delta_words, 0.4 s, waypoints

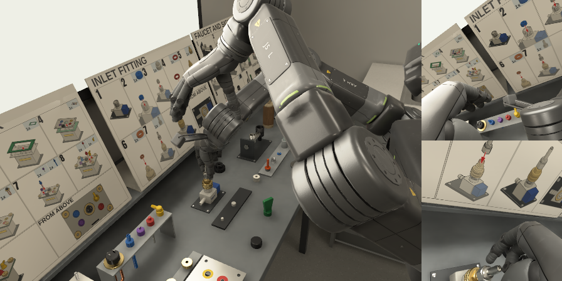R -45 538 749, 0 100 0, -35 0 94, 13, tips 12 29 124, 19 68 124, 6 45 72, -9 40 65, -21 40 58. L -22 289 601, 0 100 0, 97 0 -23, 96, tips 15 12 123, 21 -106 124, 4 -106 125, -13 -107 122, -28 -104 102. Base. Camera 638, -3 51 86, 100 6 0

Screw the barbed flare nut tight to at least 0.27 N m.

R up 1 tipaway 0 close 13t494514499i508486498m500500499r500500499l500500500 L near 1 tipaway 0 B500500500
